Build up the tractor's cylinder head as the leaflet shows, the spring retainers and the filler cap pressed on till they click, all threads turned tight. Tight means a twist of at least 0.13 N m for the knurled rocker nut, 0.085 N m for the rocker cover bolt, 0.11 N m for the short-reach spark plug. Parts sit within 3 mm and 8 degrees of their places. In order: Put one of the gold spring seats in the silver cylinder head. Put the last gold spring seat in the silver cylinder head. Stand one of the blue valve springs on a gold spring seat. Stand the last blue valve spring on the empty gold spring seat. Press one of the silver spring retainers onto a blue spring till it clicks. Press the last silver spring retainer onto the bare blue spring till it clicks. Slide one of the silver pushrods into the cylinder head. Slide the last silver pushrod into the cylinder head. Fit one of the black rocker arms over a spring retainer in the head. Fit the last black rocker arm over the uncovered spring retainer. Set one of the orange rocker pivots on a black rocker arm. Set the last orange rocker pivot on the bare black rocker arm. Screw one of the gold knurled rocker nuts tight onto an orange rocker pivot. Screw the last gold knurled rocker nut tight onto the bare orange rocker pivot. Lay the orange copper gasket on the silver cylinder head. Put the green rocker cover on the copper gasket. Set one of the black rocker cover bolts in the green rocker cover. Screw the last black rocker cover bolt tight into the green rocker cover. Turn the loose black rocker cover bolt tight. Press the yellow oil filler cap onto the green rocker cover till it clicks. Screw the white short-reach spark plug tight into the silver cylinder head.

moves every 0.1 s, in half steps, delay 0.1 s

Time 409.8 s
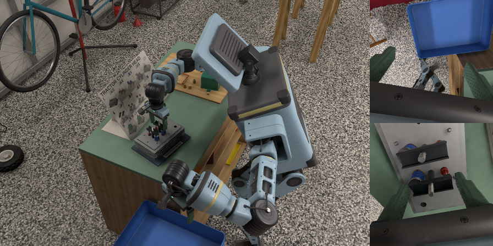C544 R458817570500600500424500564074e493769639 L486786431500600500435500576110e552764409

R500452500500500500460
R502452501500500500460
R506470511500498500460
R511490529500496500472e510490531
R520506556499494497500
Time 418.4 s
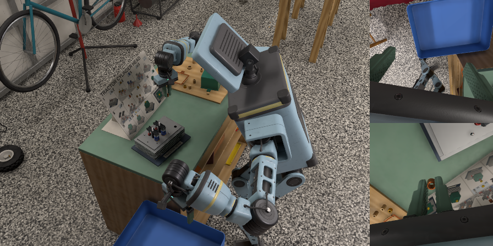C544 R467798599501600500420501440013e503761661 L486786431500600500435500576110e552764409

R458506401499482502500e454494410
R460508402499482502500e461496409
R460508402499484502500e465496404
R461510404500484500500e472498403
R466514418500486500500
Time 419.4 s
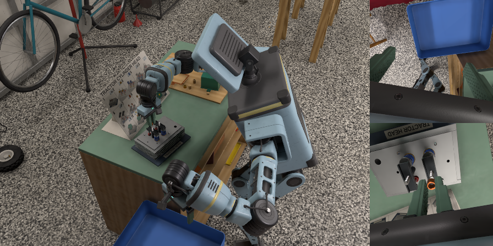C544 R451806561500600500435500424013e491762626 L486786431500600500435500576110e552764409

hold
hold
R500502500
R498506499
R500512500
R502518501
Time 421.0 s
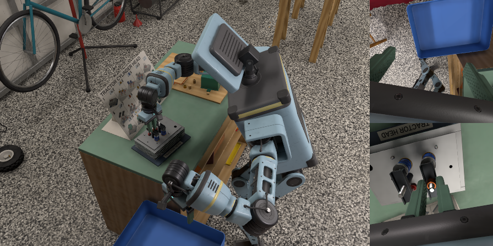C544 R451814561500600500435500424023e491767627 L486786431500600500435500576110e552764409

hold
R500490500
R500470500
R500456500500500500503
R502458501e502472501
R508472515
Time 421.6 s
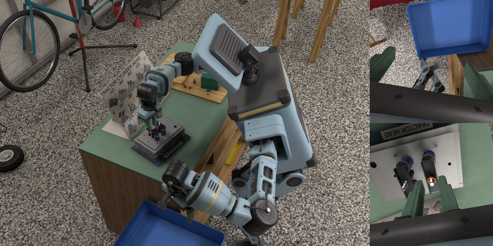C544 R451809561500600500435500424026e491764626 L486786431500600500435500576110e552764409

R517488534
R528498557
R539500578
R546498590
R548498595e537502601
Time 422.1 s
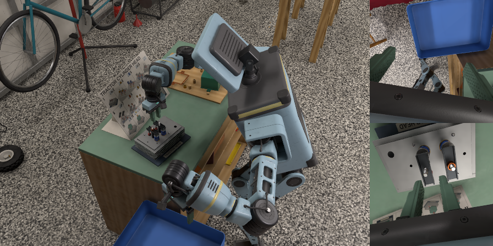C544 R458805575500600500435500424026e495763645 L486786431500600500435500576110e552764409

R548498595e543500597
R548500595e550502596
R549500594
R548498595
R548498595
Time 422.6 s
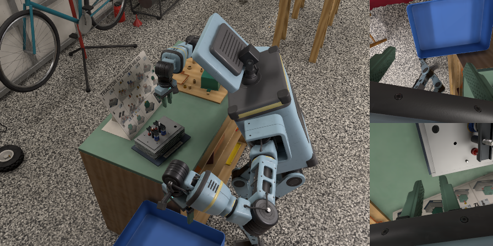C544 R471805600499600500435500424026e509764670 L486786431500600500435500576110e552764409

R551500594
R551502594
R553502593
R557504591
R560506588e599498557
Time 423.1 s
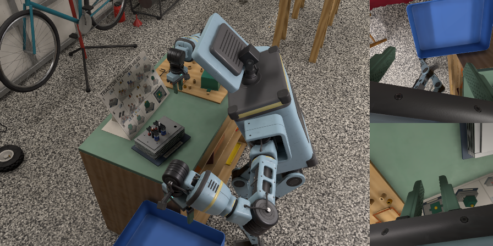C544 R483805623500600500435500424026e526766686 L486786431500600500435500576110e552764409

R562508584e606496552
R564508585e612496544
R567510584e618496535
R568514581
R572516578
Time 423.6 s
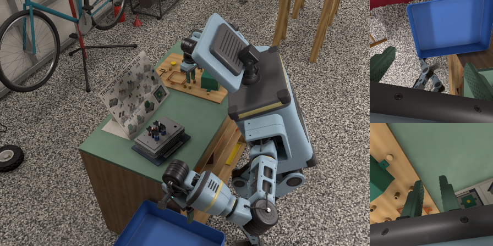C544 R500807646500600500435500424026e556765699 L486786431500600500435500576110e552764409

R574516574
R576518573
R579520572e627492484
R580522570e625496474
R579522568
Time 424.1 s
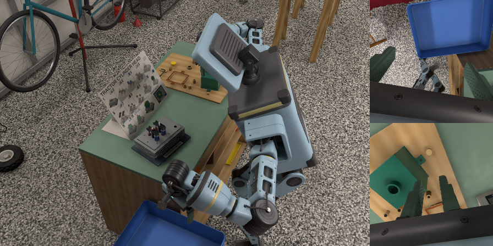C544 R523812668500600500435500424026e597762697 L486786431500600500435500576110e552764409

R579520568500500500500
R579520568
R578522570e590496449
R580522570e579500449
R577526567e568502450
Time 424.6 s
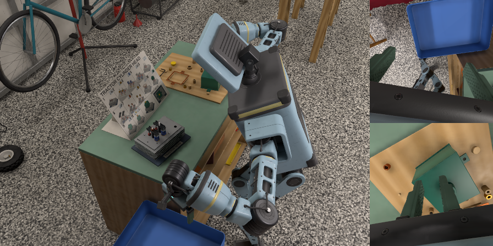C544 R542817685500600500435500424026e619760687 L486786431500600500435500576110e552764409

R576532564e557500454
R565550555e541506464
R545566541e523510480
R528572526e508512493
R512556512e499510502
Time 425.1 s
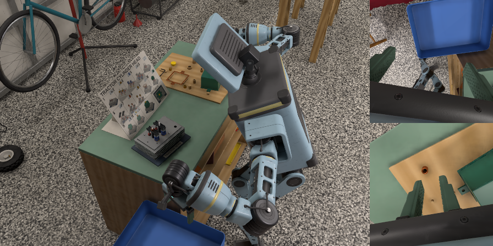C544 R560831701500600500435500424026e632762677 L486786431500600500435500576110e552764409

R504534502
R500514500
hold
hold
R498512499
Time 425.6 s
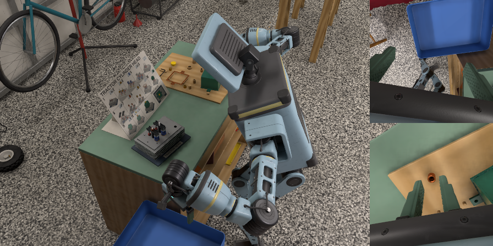C544 R561837701500600500435500424026e632763677 L486786431500600500435500576110e552764409

R499524497
R499528497
R500524500
R500516500
hold
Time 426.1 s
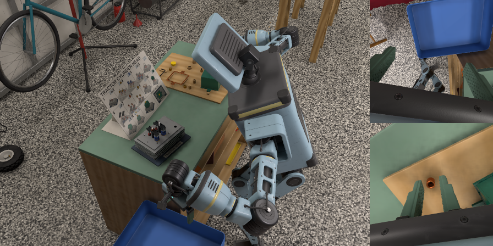C544 R561843701500600500435500424026e631764678 L486786431500600500435500576110e552764409

hold
R500498500500500500480
hold
R500500500
hold
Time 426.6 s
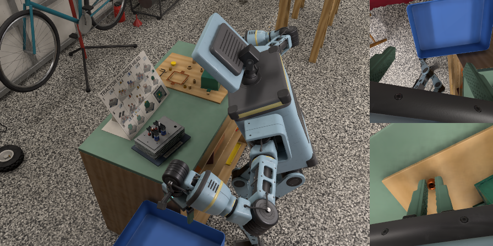C544 R561843701500600500435500424013e631764678 L486786431500600500435500576110e552764409

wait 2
R500478500e504500495
R498452499e509496491
R495426496e509488491
R490410489e505482494
R474408475e494482504
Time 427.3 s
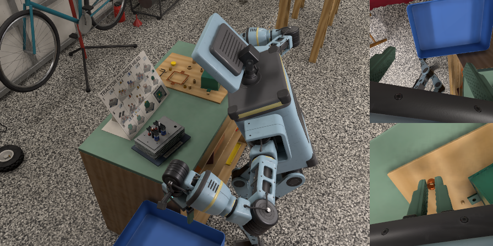C544 R560831701500600500435500424013e633761676 L486786431500600500435500576110e552764409

R459416461e481486518
R441434446e462492533
R431456435e448496544
R424476427e432500552
R422488426e422504554
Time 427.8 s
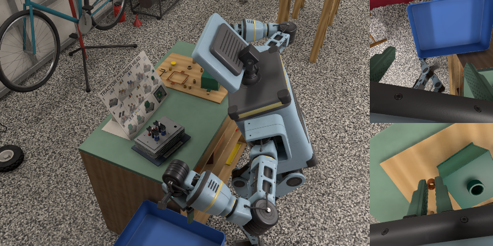C544 R549814689500600500435500424013e625759683 L486786431500600500435500576110e552764409

R420494425
R420494425
R422494426
R422492426
R424492422
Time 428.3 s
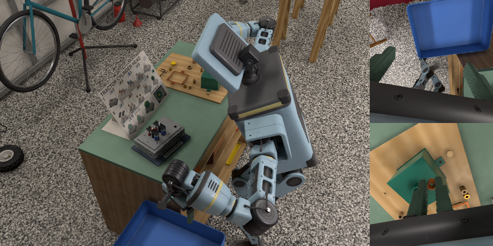C544 R526812667500600500435500424013e593761698 L486786431500600500435500576110e552764409

R425494421
R427494420
R428492418
R431492417
R433494416e376508473
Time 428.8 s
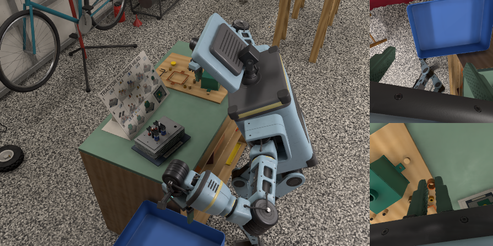C544 R506810646500600500435500424013e556767699 L486786431500600500435500576110e552764409

R436494415
R437492413
R439492409
R440492410
R443494409
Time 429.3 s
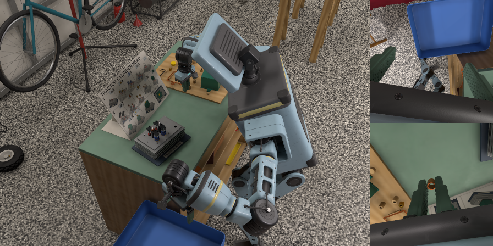C544 R489808622500600500435500424013e525768685 L486786431500600500435500576110e552764409

R447494407
R448494407e422492422
R447492407e428488418
R447492407e433488411
R448494407e442492411
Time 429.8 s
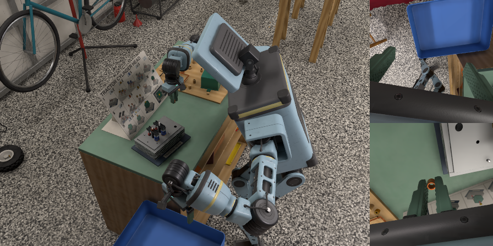C544 R474806597500600500435501424013e504766663 L486786431500600500435500576110e552764409

R447492407e450490408
R448494407e457490407
R454494419
R464498435
R477508460
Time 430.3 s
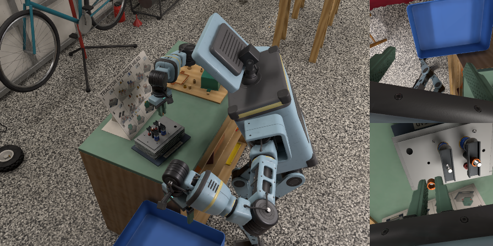C544 R461804574500600500435501424013e494764640 L486786431500600500435500576110e552764409

R489518482
R495516496
hold
hold
hold
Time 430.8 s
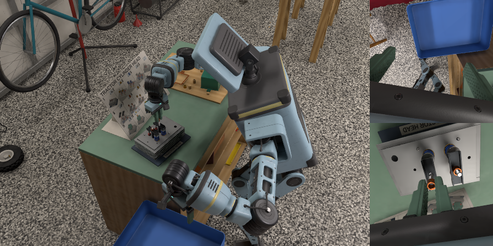C544 R458807570500600500435500424013e493765638 L486786431500600500435500576110e552764409

R502502501
R503506499
R502512501
R502518501
R502524501
R500526500
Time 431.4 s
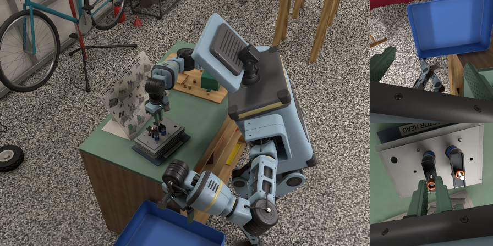C544 R459810570500600500435500424013e493767638 L486786431500600500435500576110e552764409

R500522500
R500516500
R500508500
hold
hold
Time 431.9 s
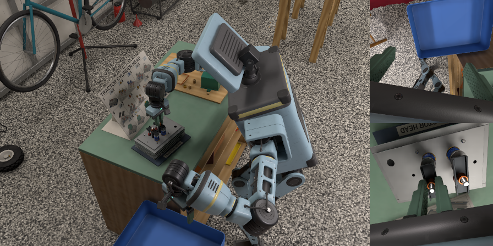C544 R459814570500600500435500424013e493769638 L486786431500600500435500576110e552764409

R500500500500500500510
hold
hold
hold
R500488500
R500466500
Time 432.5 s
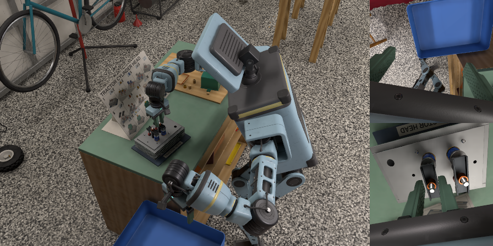C544 R459814570500600500435500424023e493769639 L486786431500600500435500576110e552764409

R501450503500498500507
R503448508
R508466526500498500500e507478523
R514492551500496500500e515494549
R520516576500494500500e525510574
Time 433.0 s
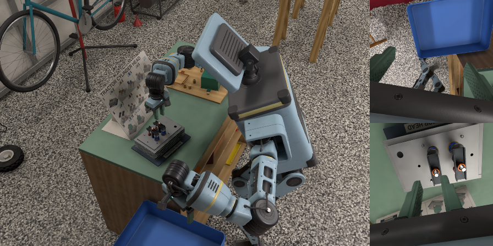C544 R460804576500600500437500423030e495764644 L486786431500600500435500576110e552764409

R526528591500492500500
R529530599500490500500
R530532602501490498500
R529532604501490498500
R529532604500490500500
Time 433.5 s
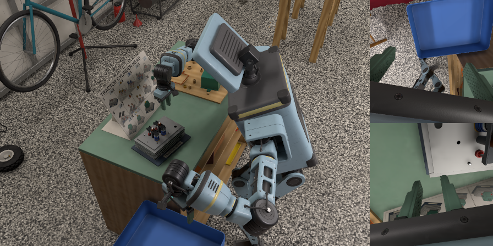C544 R468812602500600500444500417030e507770667 L486786431500600500435500576110e552764409

R530532602500490500500e571508580
R530532602501490498500e573504571
R530532602501492498500e579506568
R530532602500492500500e582506560
R529530604500490500500e585502555
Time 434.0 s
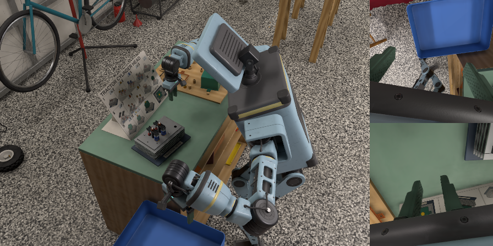C544 R476821630500600500451500413030e528772687 L486786431500600500435500576110e552764409

R527530603500490500500e584498548
R530532602500490500500
R530532602500490500500
R530532602500490500500
R529532604502492501500
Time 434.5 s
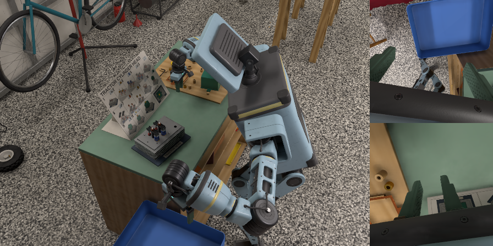C544 R483828654500600499459499409030e546772696 L486786431500600500435500576110e552764409

R527528599502492501500
R525526589500492500500
R518526566500494500500
R511530538
R504524515
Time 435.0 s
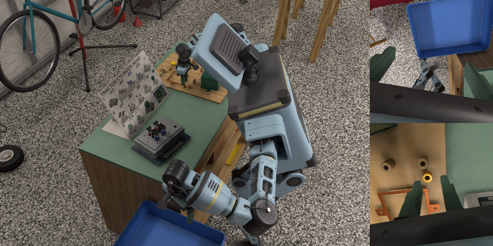C544 R489836677500600499465499406030e562770700 L486786431500600500435500576110e552764409

R500512504
R500502500
hold
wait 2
R498512499
R499524497500498500500
